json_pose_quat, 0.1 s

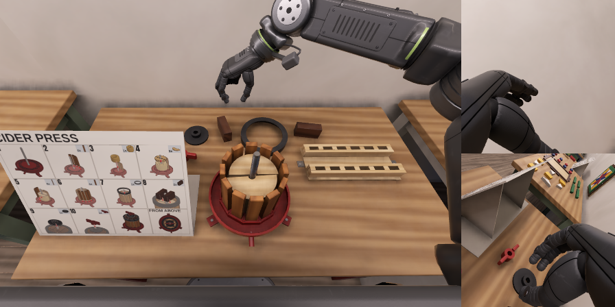R 526 -6 264, -3 4 -100, 0 100 4, 28, tips 12 19 105, 20 59 105, 6 60 105, -9 34 55, -19 34 49. L 454 407 417, 55 -27 -79, -71 34 -61, 81, tips 13 10 103, 18 -89 104, 3 -90 105, -11 -90 102, -24 -88 86. Base. Head 0 54. Camera 132 6 584, 58 0 -82, 0 -100 0
{"right": {"position": [0.526, -0.006, 0.264], "rotation": [0.014, -0.001, -1.000, -0.018], "gripper": 0.028, "thumb": [0.012, 0.019, 0.105], "index": [0.020, 0.059, 0.105], "middle": [0.006, 0.060, 0.105], "ring": [-0.009, 0.034, 0.055], "little": [-0.019, 0.034, 0.049]}, "left": {"position": [0.454, 0.407, 0.417], "rotation": [0.170, -0.506, 0.799, -0.276], "gripper": 0.081, "thumb": [0.013, 0.010, 0.103], "index": [0.018, -0.089, 0.104], "middle": [0.003, -0.090, 0.105], "ring": [-0.011, -0.090, 0.102], "little": [-0.024, -0.088, 0.086]}, "base": [0.000, 0.000, 0.000], "head": [-0.001, 0.950]}

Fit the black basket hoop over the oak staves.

{"right": {"position": [0.522, -0.009, 0.266], "rotation": [0.012, -0.002, -1.000, -0.019], "middle": [0.006, 0.059, 0.105], "little": [-0.018, 0.034, 0.048]}, "left": {"position": [0.449, 0.404, 0.420], "rotation": [0.172, -0.505, 0.799, -0.276]}, "base": [0.001, 0.000, 0.000]}
